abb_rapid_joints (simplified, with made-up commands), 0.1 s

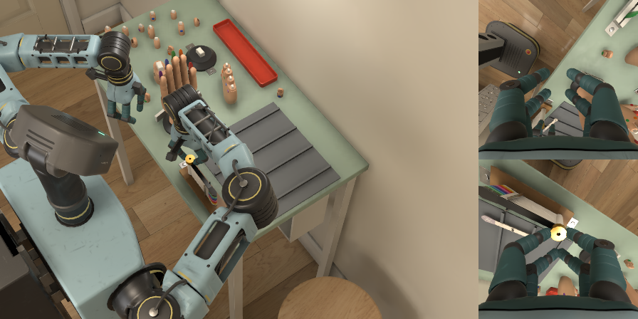R joints 97 -13 -102 76 95 -76 -28, 391 161 863, 8 4 -100, -45 89 0, 17, tips 19 -16 130, 19 17 131, -19 5 130, -19 -5 130. L joints 124 97 -121 137 89 -95 -106, 319 335 900, 0 0 -100, 84 54 0, 23, tips 19 20 131, 19 -20 131, -19 -20 131, -19 19 131. Torso joints 626. Base. Camera -35 -615 2227, 31 43 -85, 80 -59 -1
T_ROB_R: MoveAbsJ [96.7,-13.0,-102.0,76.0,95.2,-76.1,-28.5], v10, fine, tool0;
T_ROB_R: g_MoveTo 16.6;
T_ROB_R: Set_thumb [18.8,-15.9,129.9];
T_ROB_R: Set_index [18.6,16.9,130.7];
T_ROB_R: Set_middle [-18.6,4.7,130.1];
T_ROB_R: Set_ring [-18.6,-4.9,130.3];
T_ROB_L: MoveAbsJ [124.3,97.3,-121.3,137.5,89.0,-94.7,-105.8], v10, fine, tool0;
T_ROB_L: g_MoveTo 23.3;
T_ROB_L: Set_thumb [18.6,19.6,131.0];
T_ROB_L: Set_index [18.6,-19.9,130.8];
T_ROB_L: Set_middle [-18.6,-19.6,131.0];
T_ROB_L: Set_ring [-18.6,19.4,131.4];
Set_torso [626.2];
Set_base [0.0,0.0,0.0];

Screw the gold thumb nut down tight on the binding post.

T_ROB_R: MoveAbsJ [98.6,-13.6,-103.9,75.8,97.2,-77.4,7.2], v80, fine, tool0;
T_ROB_R: g_MoveTo 1.6;
T_ROB_R: Set_thumb [18.8,6.0,119.2];
T_ROB_R: Set_index [18.6,-16.9,111.4];
T_ROB_R: Set_middle [-18.6,-24.8,108.4];
T_ROB_R: Set_ring [-18.6,24.6,108.4];
T_ROB_L: MoveAbsJ [124.2,97.3,-121.3,137.5,88.9,-94.6,-105.8], v10, fine, tool0;
T_ROB_L: Set_thumb [18.6,19.6,131.1];
T_ROB_L: Set_index [18.6,-19.5,130.9];
T_ROB_L: Set_middle [-18.6,-19.1,130.8];
T_ROB_L: Set_ring [-18.6,19.3,131.2];
Set_base [-0.2,-0.2,0.0];
